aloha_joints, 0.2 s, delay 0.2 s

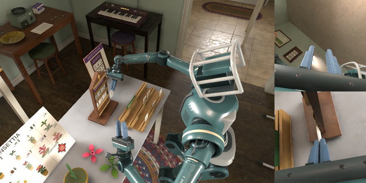R joints 88 30 -92 47 -57 73 -70, 637 -176 871, 8 57 -82, 99 -15 -1, 3. L joints 57 71 -79 111 -125 -71 77, 431 222 1086, 24 -58 78, -82 30 48, 30. Torso joints 298. Base. Camera 212 730 1893, 18 -66 -73, -97 -26 0
[0.986, 1.243, -1.381, 1.933, -2.177, -1.235, 1.340, 0.27, 1.528, 0.517, -1.600, 0.822, -0.990, 1.270, -1.225, 0.02, 0.298, 0.000, 0.000, 0.000]

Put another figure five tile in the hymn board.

[0.986, 1.243, -1.381, 1.933, -2.177, -1.235, 1.340, 0.27, 1.526, 0.476, -1.599, 0.797, -0.996, 1.259, -1.210, 0.00, 0.298, 0.000, 0.000, 0.000]
